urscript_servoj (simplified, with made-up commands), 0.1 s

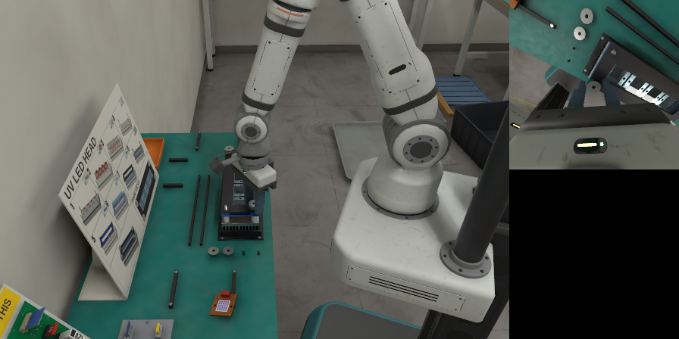R joints -16 22 142 0 16 141, 372 89 898, 0 0 -100, 83 -56 0, 32. Torso joints 541. Base. Camera 86 811 1600, 29 -74 -61, -93 -36 -1
servoj([-0.2799, 0.3882, 2.4723, -0.0062, 0.2847, 2.4556])
rq_move(180)
set_torso([0.541])
set_base([0.000, 0.000, 0.0000])

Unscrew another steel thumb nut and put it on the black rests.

servoj([-0.2801, 0.3892, 2.4717, -0.0088, 0.2843, 2.3319])
rq_move(254)
set_base([0.000, 0.000, -0.0001])
